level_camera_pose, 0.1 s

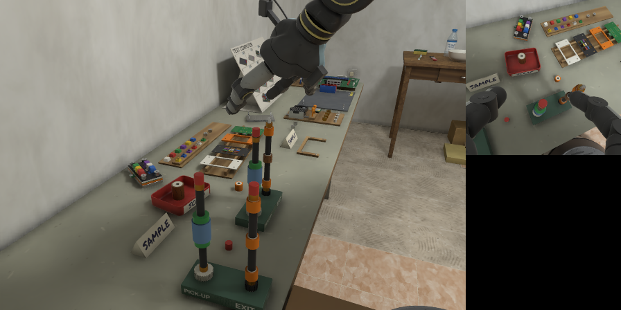R 49 193 660, -41 75 52, 74 -6 67, 81, tips 0 -60 176, 30 125 157, 0 45 178, -30 125 157. Camera 499, 0 43 90, 100 0 0
R512548415459575552574494567081t500500500i500500500m500500500r500500500

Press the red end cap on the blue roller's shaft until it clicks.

R512548415464584541568493573062t500510500m500488500
